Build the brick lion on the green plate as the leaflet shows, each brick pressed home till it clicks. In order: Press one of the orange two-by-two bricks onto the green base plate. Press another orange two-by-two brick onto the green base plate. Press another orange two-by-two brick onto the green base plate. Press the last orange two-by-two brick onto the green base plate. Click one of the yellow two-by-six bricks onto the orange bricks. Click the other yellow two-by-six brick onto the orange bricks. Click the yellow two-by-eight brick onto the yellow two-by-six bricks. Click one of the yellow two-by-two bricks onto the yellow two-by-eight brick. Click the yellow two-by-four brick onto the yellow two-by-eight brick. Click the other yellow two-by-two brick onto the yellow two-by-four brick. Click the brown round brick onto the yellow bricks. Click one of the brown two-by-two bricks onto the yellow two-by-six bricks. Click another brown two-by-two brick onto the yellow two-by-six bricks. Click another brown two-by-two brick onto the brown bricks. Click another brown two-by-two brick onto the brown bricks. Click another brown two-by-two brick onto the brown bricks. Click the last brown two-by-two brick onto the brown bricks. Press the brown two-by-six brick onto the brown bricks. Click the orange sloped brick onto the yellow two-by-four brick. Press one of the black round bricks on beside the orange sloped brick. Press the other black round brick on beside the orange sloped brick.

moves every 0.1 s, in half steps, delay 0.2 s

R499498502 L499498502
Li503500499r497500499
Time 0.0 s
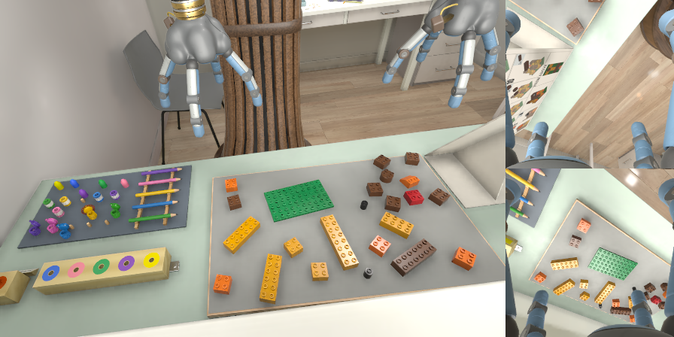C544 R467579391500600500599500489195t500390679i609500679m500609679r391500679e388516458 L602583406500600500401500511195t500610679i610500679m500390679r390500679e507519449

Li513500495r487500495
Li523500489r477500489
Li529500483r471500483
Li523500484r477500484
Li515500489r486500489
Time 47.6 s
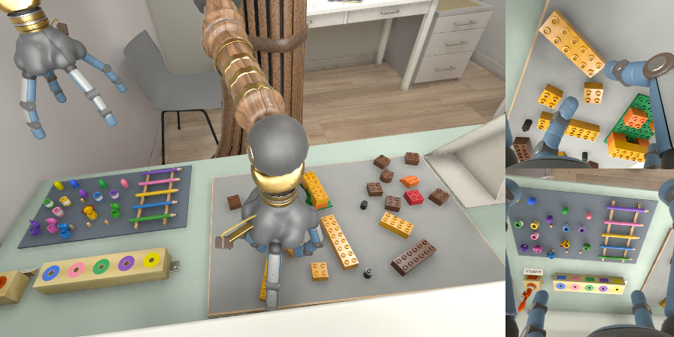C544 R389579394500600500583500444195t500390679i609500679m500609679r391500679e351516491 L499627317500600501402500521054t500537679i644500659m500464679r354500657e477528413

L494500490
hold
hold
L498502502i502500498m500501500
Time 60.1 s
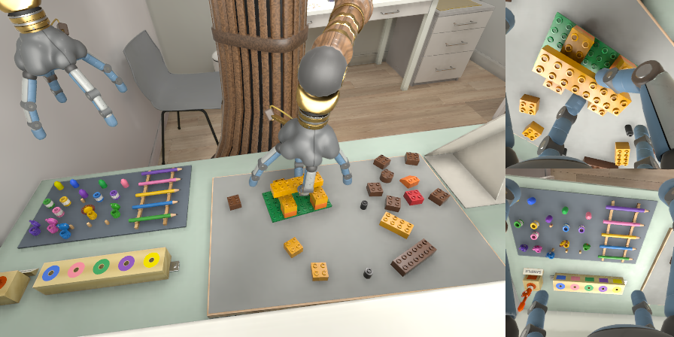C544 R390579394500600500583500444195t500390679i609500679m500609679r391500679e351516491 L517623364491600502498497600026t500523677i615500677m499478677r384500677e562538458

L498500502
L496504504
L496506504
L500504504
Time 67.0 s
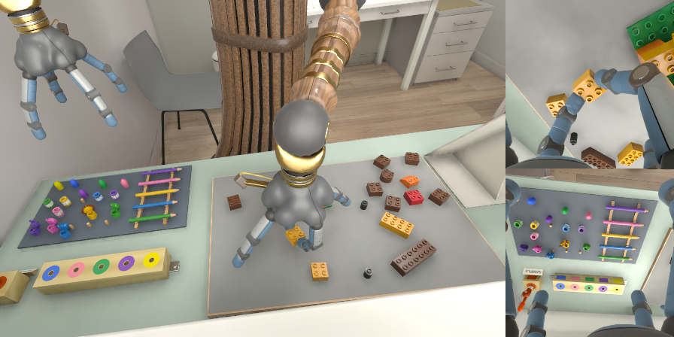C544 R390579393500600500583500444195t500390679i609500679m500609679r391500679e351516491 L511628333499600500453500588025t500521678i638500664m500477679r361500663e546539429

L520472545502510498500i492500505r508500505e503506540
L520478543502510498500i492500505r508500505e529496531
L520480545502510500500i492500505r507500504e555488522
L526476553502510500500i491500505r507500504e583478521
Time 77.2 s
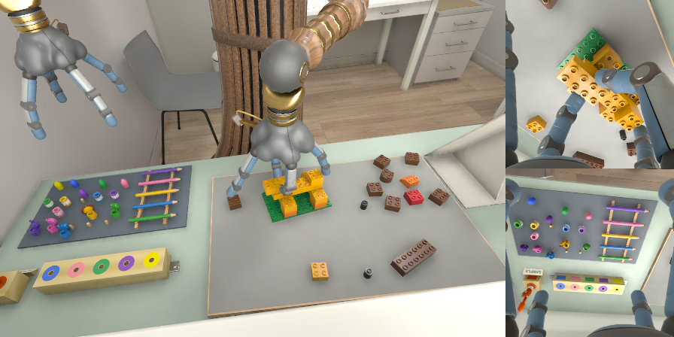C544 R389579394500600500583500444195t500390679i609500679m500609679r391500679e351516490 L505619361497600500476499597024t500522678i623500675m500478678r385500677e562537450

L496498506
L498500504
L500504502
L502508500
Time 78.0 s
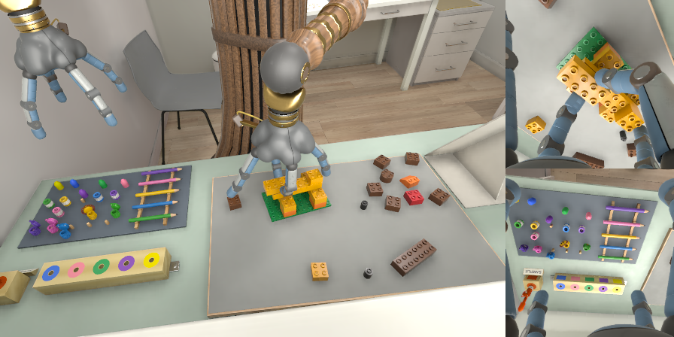C544 R389579394500600500583500444195t500390679i609500679m500609679r391500679e351516490 L506620361497600500476499597024t500522678i623500675m500478678r385500677e561537450

L502516500
L502522500
L502520502
Le500500496
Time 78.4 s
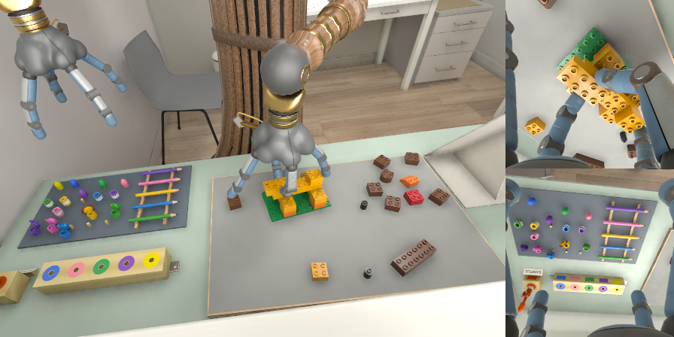C544 R389579394500600500583500444195t500390679i609500679m500609679r391500679e351516490 L505621361497600500476499597024t500522678i623500675m500479678r385500677e561538450

hold
hold
L502510500t500480489i505500497m500529483
L502502502t500493497i502500499m500510496
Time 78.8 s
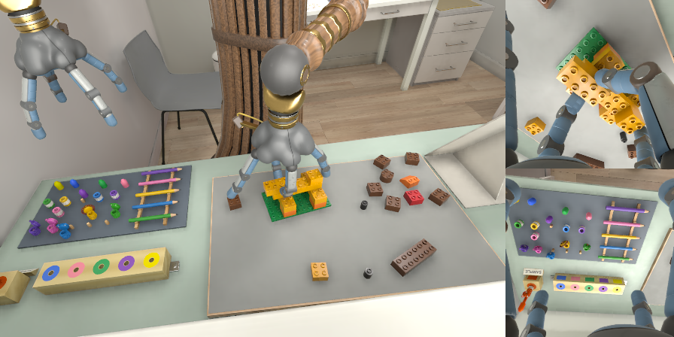C544 R389579394500600500583500444195t500390679i609500679m500609679r391500679e351516490 L505621361497600500476499597024t500522678i623500675m500479678r385500677e562537450

L502502502t500500499i501500500m500499500
L502502502t500501500i499500500
L502500502t500501499m500498499
L502494502t500501500i498500501m500498500
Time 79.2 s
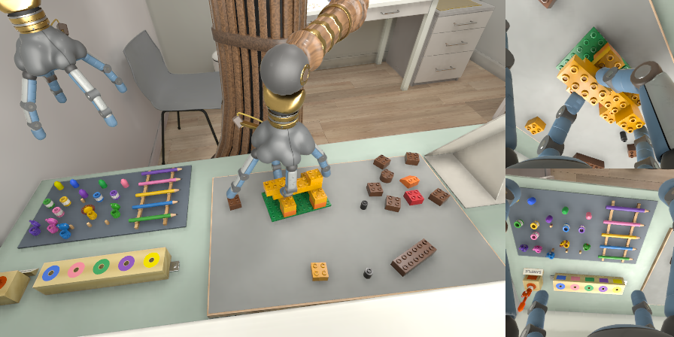C544 R389579394500600500583500444195t500390679i609500679m500609679r391500679e351516490 L506621361497600500476499597028t500525679i623500675m500477678r385500677e562537450

L500476502t500505499i505500497m500493500r490500495
L500458500t500513500i515500490m500487501r480500489
L505456486t500511500r482500490e499498486
L513466467500504498500t500506501i514500490m500492501r484500490
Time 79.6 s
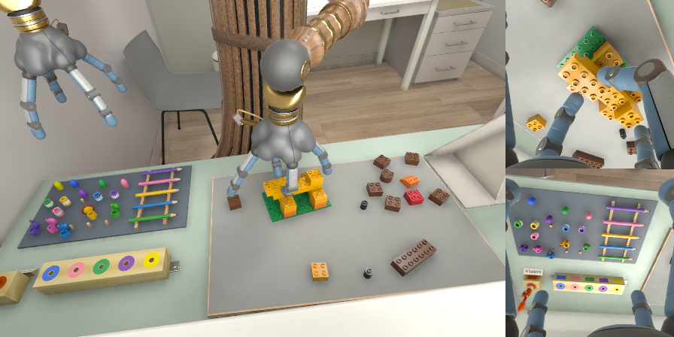C544 R389579394500600500583500444195t500390679i609500679m500609679r391500679e351516490 L506618361497600500476499597035t500528678i624500674m500473678r380500675e562537450

L518490443500510498500i512500491r488500491
L525510421500514498500i509500492r489500492
L527518419500514498500r493500494e466504441
L525520425498514500500i503500497
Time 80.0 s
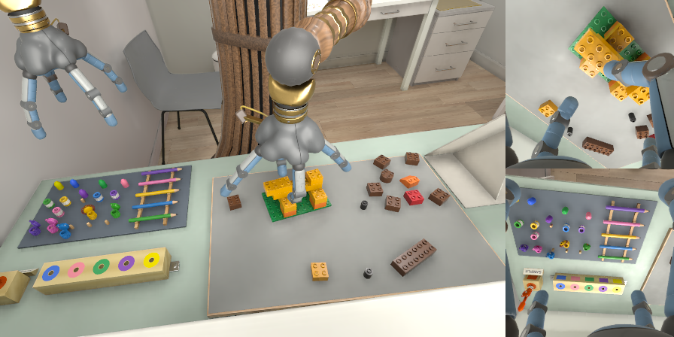C544 R389579394500600500583500444195t500390679i609500679m500609679r391500679e351516490 L509613351498600500480499598054t500537679i642500661m500463679r360500662e560537445

L527520427496514498500i503500497
L529518423496514498500i503500497r499500499
L529518419496514498500i503500497
L531524415496514498500i503500497
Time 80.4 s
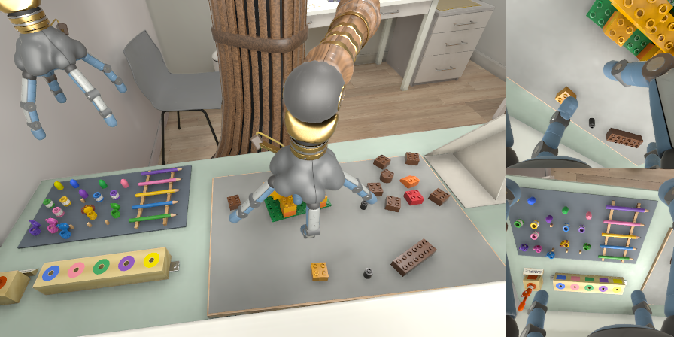C544 R390579394500600500583500444195t500390679i609500679m500609679r391500679e351516491 L516618332499600501492499600054t500537679i640500662m500463679r355500658e558534426

L529530415496512500500i503500497
L520534439498508500500i503500497
L511536472i503500497
L504524494496500500500i505500496
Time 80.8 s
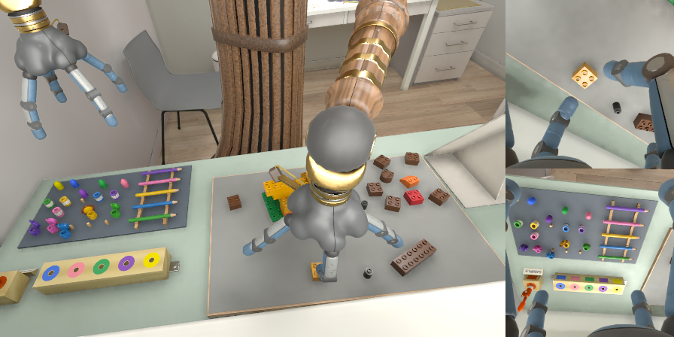C544 R390579393500600500583500444195t500390679i609500679m500609679r391500679e351516491 L521625315500600502501498600054t500537679i638500665m500463679r355500658e558526408

hold
L502498502
Li505500496
L500500502t500497500i504500496m500503500
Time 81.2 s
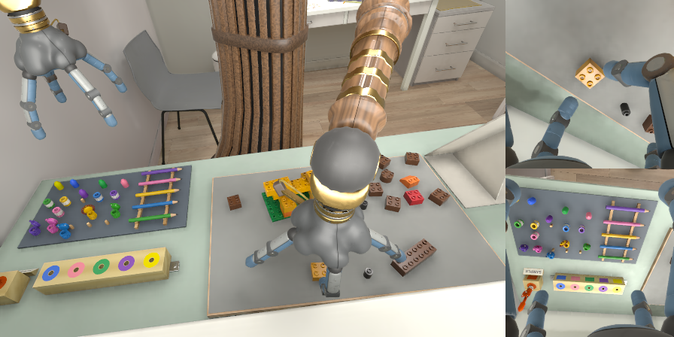C544 R389579394500600500583500444195t500390679i609500679m500609679r391500679e351516491 L522628314500600500501500600054t500537679i641500662m500463679r355500658e557526407

L498514504t500495500m500505500
L496528508t500495500i503500497m500505500
L496530506500498500500t500495500m500506500
L498526504t500495500m500506500
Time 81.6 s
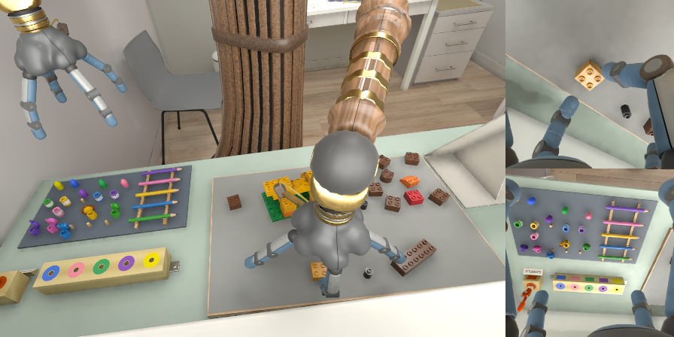C544 R390579393500600500583500444195t500390679i609500679m500609679r391500679e351516491 L522632314500600500501500600046t500532679i642500661m500467679r355500658e556526407

L500514502t500495500m500506500
L500504502t500495500m500506500
L500500504t500495500m500506500
L500500504t500495500m500506500
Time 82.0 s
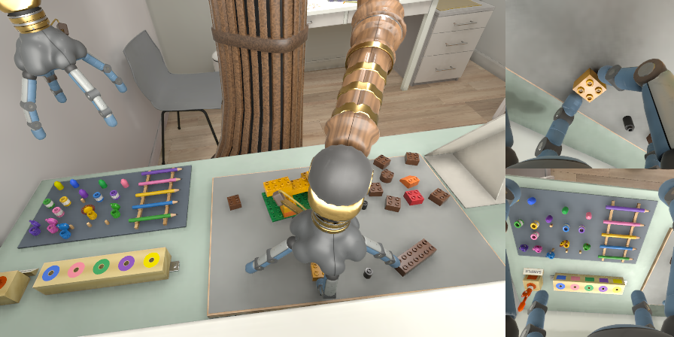C544 R389579394500600500583500444195t500390679i609500679m500609679r391500679e351516491 L522636314499600500500500600035t500527679i642500661m500473679r355500658e555526405

Lt500494500m500503500
L500494502t500492496i503500498m500513493r502500502
L498478506t500482489i499500501m500527483r506500505
L497460514t500474482i495500504m500539472r508500506
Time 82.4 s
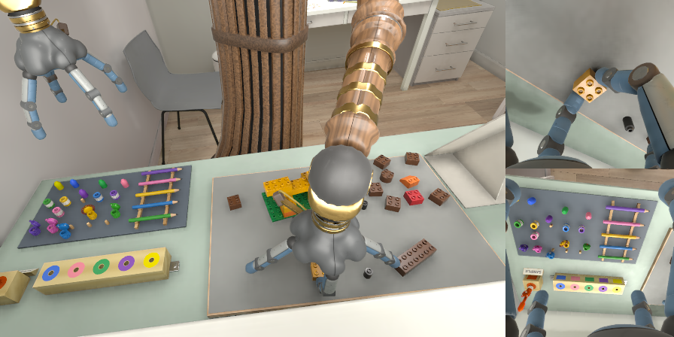C544 R389579394500600500583500444195t500390679i609500679m500609679r391500679e351516491 L522636314499600500500500600028t500523680i642500661m500476680r355500658e555526406

L489444536500494500500i492500506m500537474r508500506
L482436563500490500500i492500506m500538474r508500506e509528568
L477440579500488500500i492500506r508500505e497536582
L473450587502486500500i492500505r508500505e489536582
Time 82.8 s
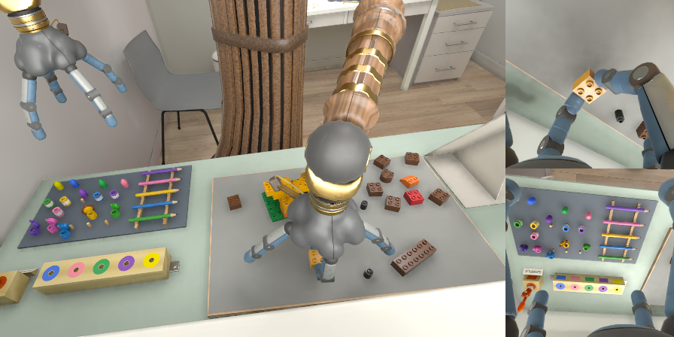C544 R390579393500600500583500444195t500390679i609500679m500609679r391500679e351516491 L520627319499600500497500600025t500521678i637500665m500477679r363500664e558528411

L471456589502484500500i492500505r508500505e509520568
L471456587502484498500i494500504r508500505e540498549
L475460591502484498500i493500504r508500504e542494544
L474462597504484500500r508500504e524502555
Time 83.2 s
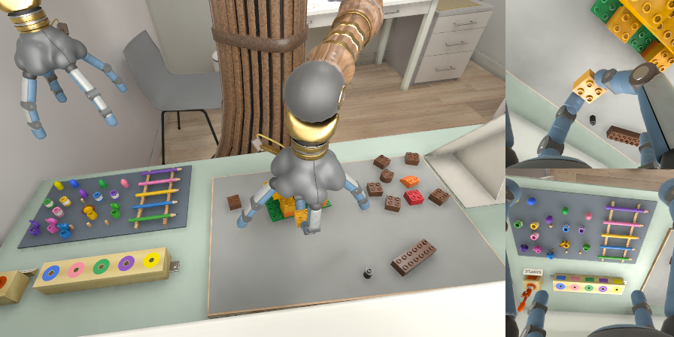C544 R389579394500600500583500444195t500390679i609500679m500609679r391500679e351516491 L514616337499600499486501599024t500521678i628500671m500477679r372500670e558535431

L473472593504488502500i497500502r507500504e512504554
L473486585504492500500i497500501e512500546
L480506561502494500500r504500503
L491526532i499500500
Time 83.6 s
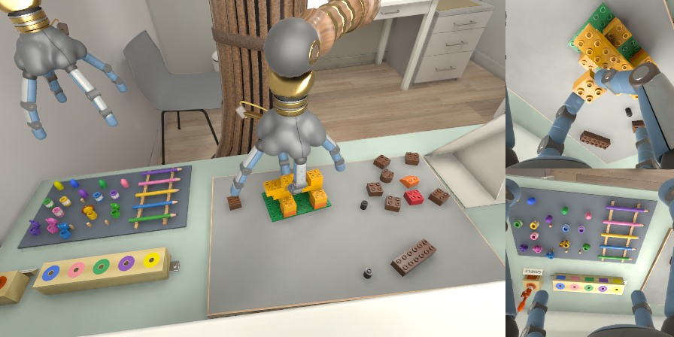C544 R390579394500600500583500444195t500390679i609500679m500609679r391500679e351516490 L509609356500600499476501597024t500521678i623500674m500477679r381500675e566535443

L498526512i497500501r502500501
hold
Li496500502
hold
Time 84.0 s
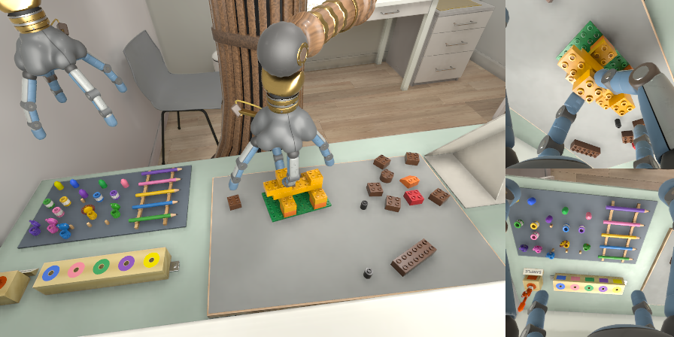C544 R389579394500600500583500444195t500390679i609500679m500609679r391500679e351516491 L507613362500600499475501597024t500521678i619500676m500477679r384500677e567535448

hold
L500498504
L498500504
L498504502
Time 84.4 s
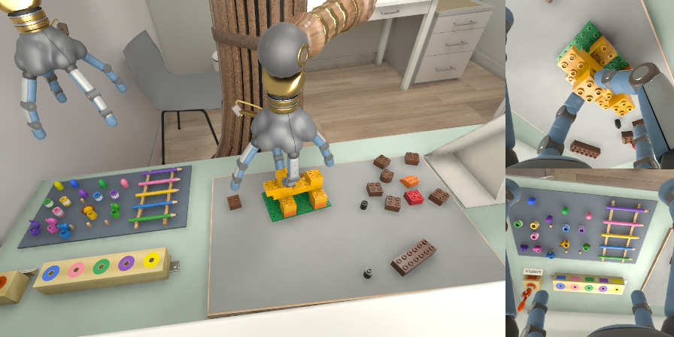C544 R389579394500600500583500444195t500390679i609500679m500609679r391500679e351516491 L507613362500600499475500597024t500521678i616500677m500477679r385500677e567535448

L496506502
L498506502
L500504502
L504500500
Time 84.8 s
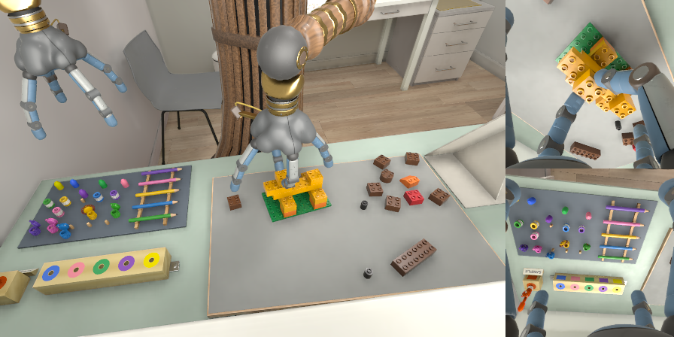C544 R389579394500600500583500444195t500390679i609500679m500609679r391500679e351516491 L506615362500600500475500597024t500521678i616500677m500477679r385500677e566535448

L506500500
L500500504
L496500506
L498502504
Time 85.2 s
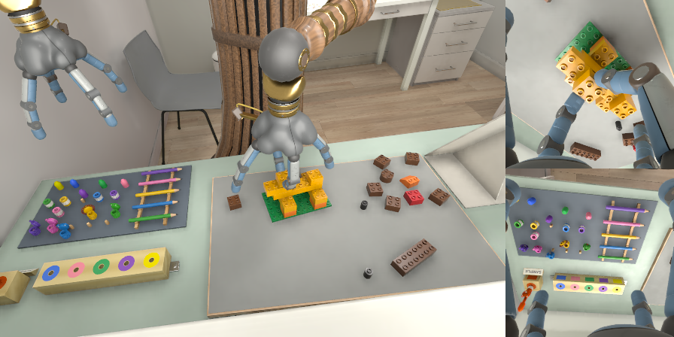C544 R389579394500600500583500444195t500390679i609500679m500609679r391500679e351516491 L507615362500600500475500597024t500521678i616500677m500477679r385500677e566535448

L500506502
L500512502
L500516502
L500514502
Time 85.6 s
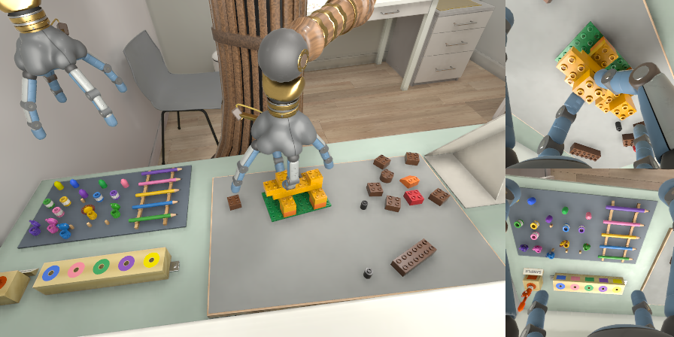C544 R389579394500600500583500444195t500390679i609500679m500609679r391500679e351516490 L507616362500600499475501597024t500521678i616500677m500477679r385500677e566535448

hold
hold
L500506502t500484491m500526485
L500502502t500496498m500507497
L500502502t500501500m500499500
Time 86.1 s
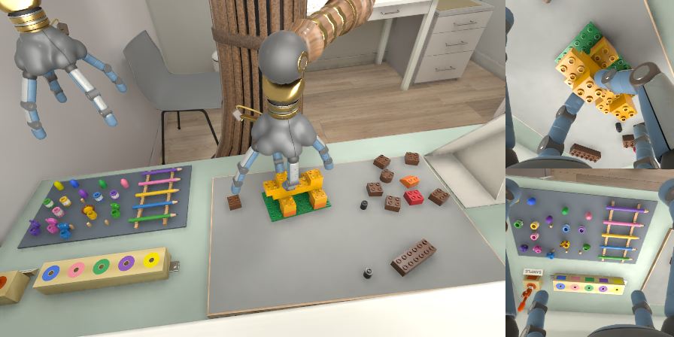C544 R389579394500600500583500444195t500390679i609500679m500609679r391500679e351516490 L507616362500600499475501597024t500521678i616500677m500477678r385500677e566535448

L500500502t500501500m500499500
Lt500501500m500498500
L502494504t500502499m500498499
L504478504t500507500i508500496m500493500r491500496e508496496
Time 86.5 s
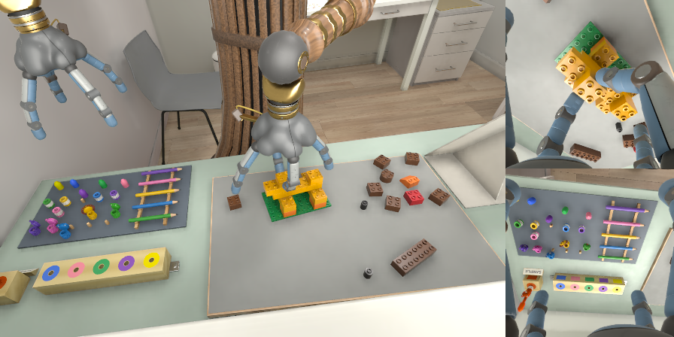C544 R389579394500600500583500444195t500390679i609500679m500609679r391500679e351516490 L507616362500600500475500597029t500524678i616500677m500475679r385500677e566535448

L512462506500498502500t500513500i517500490m500488500r483500491e516492497
L540464510500496502500t500510501i519500489r477500486
L571480517500492500500i516500489m500493500r480500486
L591502523502486500500i514500489
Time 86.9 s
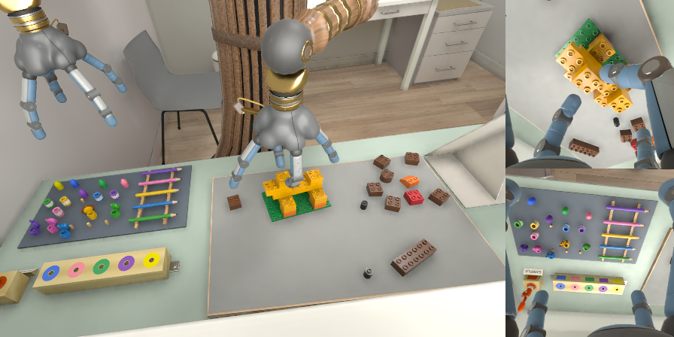C544 R389579394500600500583500444195t500390679i609500679m500609679r391500679e351516491 L511610363499600499473500596050t500535678i630500670m500466679r370500670e570533450

L601518524502482500500i511500492r492500493e542478544
L605526524500480500500i508500494r495500496e538478545
L603530526500480498500e532480547
L601530526500480500500i501500499e524482543
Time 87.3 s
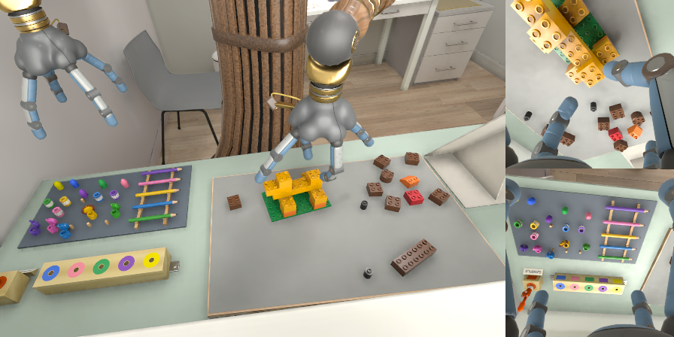C544 R390579394500600500583500444195t500390679i609500679m500609679r391500679e351516491 L529612367499600500463500593054t500536679i643500660m500463679r357500660e577529457

L603528524500480500500e520482541
L605530524500480498500e515484537
L603530524500480498500i504500497e513486532
L603530524500480500500i503500497e511488528
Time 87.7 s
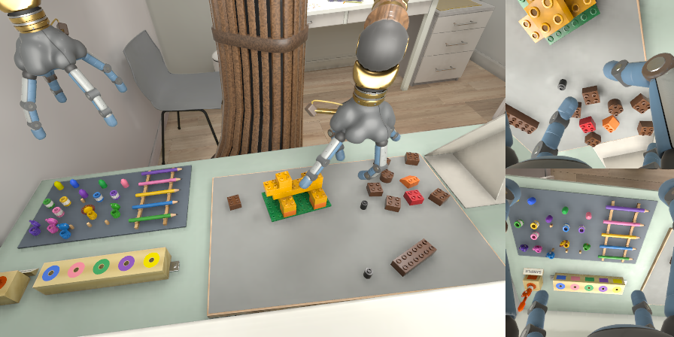C544 R389579394500600500583500444195t500390679i609500679m500609679r391500679e351516490 L552619372499600500449500586054t500536679i643500660m500463679r354500658e584525468

L597528524500484500500i504500496e509490524
L577526521500490498500i501500499e509492514
L553520514
L526510507
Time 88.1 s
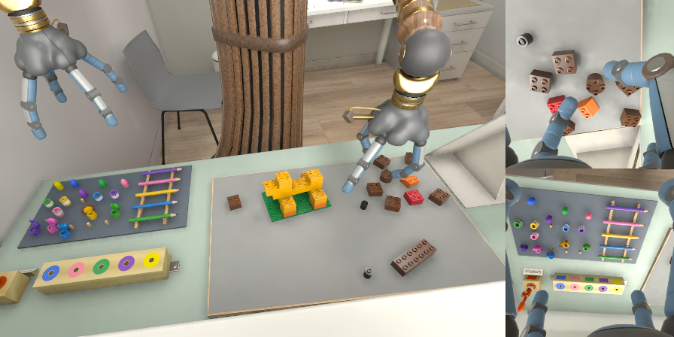C544 R390579394500600500583500444195t500390679i609500679m500609679r391500679e351516490 L574626377499600500438499579054t500536679i646500658m500463679r354500658e586522474

hold
hold
hold
L496514504498498500500t500497500m500502500
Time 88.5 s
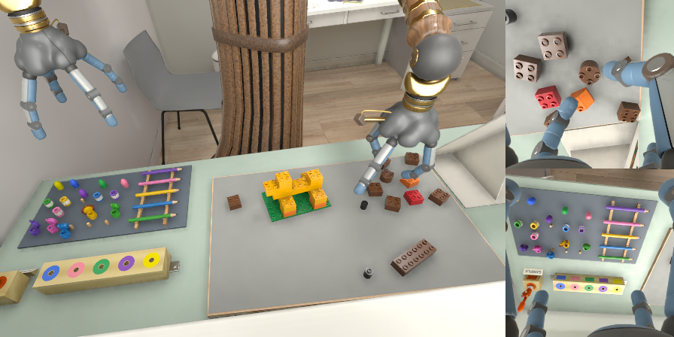C544 R389579394500600500583500444195t500390679i609500679m500609679r391500679e351516490 L579629378500600500438500578054t500536679i646500658m500463679r354500658e587521475

L492530504498496500500t500495500m500505500
L492534504t500495500
L498526504t500495500m500505500
L500514502500500500500t500495500m500505500
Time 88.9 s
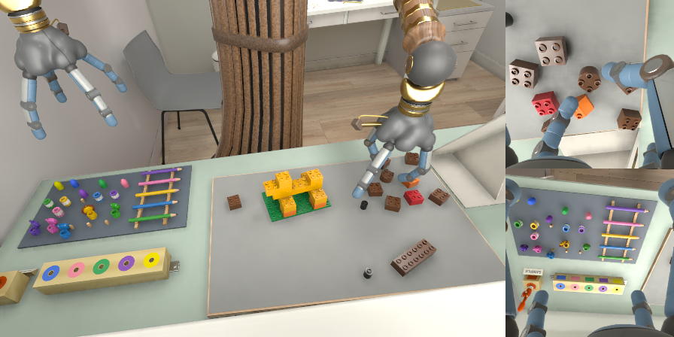C544 R390579394500600500583500444195t500390679i609500679m500609679r391500679e351516490 L578633378500600500436500577048t500533679i646500658m500465679r354500658e585523475

L500504502t500495500m500505500
Lt500495500m500505500
L500500504t500495500m500505500
Lt500495500m500505500
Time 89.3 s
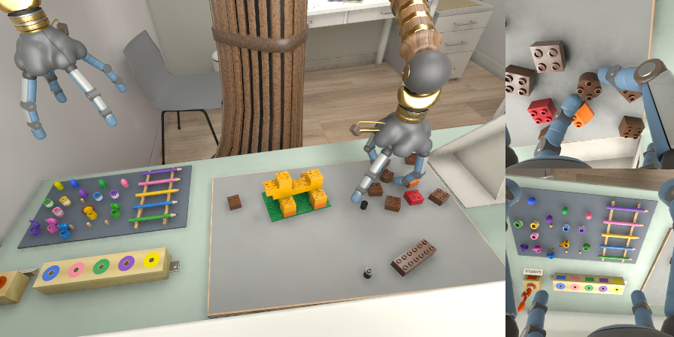C544 R389579394500600500583500444195t500390679i609500679m500609679r391500679e351516490 L578636378500600500436500577036t500527679i646500658m500471679r354500658e584524474

L498494502t500495500m500505500
L494476500t500499499m500502499
L486456499500502500500t500490494i497500503m500516491r502500501
L462440493500510500500t500481488i493500506m500529482r505500505e516488499
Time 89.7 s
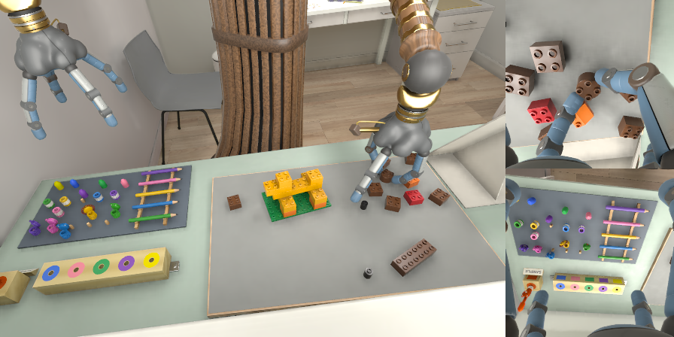C544 R390579394500600500583500444195t500390679i609500679m500609679r391500679e351516490 L577634378500600500436500577029t500523680i646500658m500474680r354500658e584524474

L434434488500520500500t500474484i493500506m500537475r508500507e518488489
L415438485500524500500i492500506m500535476r508500506e511496478
L407446483500526500500i492500506r508500506e505502468
L403450482500526500500i492500506r508500506e498506460
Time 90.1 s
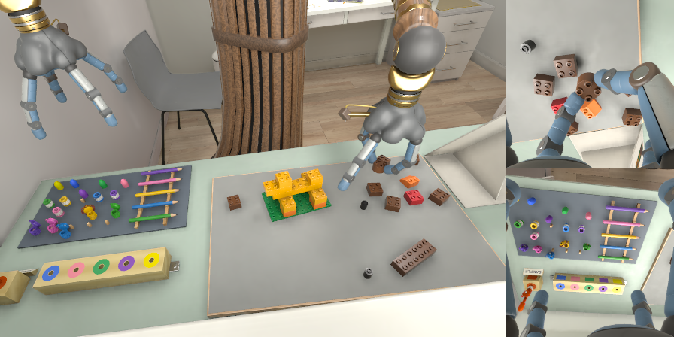C544 R390579394500600500583500444195t500390679i609500679m500609679r391500679e351516490 L567623376500600499444501583025t500521678i640500663m500477678r360500663e587522475

L401452482500526502500t500476485i492500505r508500505e494508454
L401454482502526502500i492500505r508500505
L403458482500526500500i492500505r507500504
L409470483500522500500i492500505r508500504
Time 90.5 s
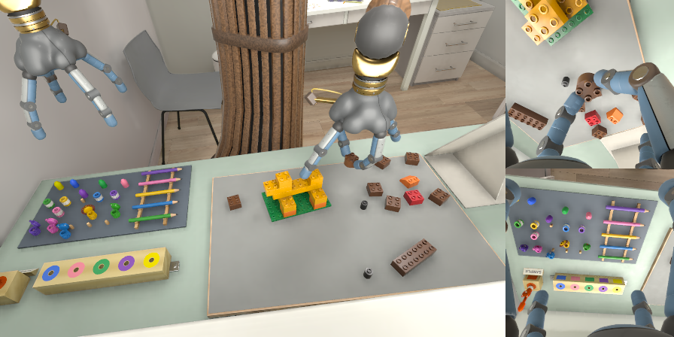C544 R389579394500600500583500444195t500390679i609500679m500609679r391500679e351516490 L546612371500600500462500592025t500521678i630500670m500477678r370500670e587522467

L419486487500514500500
L448510492500506502500r506500503e477516469
L476526497r506500503
L494520500
